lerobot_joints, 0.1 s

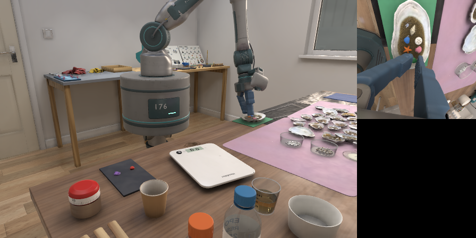R joints -64 42 129 -93 16 -120, 285 366 45, 32 2 -95, 94 9 32, 10. Torso joints 206. Base. Camera 1151 -275 346, -90 31 -31, 33 94 0
{"j1.pos": -64.2, "j2.pos": 42.3, "j3.pos": 129.0, "j4.pos": -92.8, "j5.pos": 16.4, "j6.pos": -119.8, "grip.pos": 11, "t1.pos": 205.8, "forward.pos": 0.0, "left.pos": 0.0, "turn_left.pos": 0.0}

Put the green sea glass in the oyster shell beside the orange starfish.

{"j1.pos": -64.0, "j2.pos": 43.1, "j3.pos": 128.5, "j4.pos": -95.3, "j5.pos": 16.3, "j6.pos": -117.4, "grip.pos": 10, "t1.pos": 205.8, "forward.pos": 0.2, "left.pos": 0.1, "turn_left.pos": 0.0}
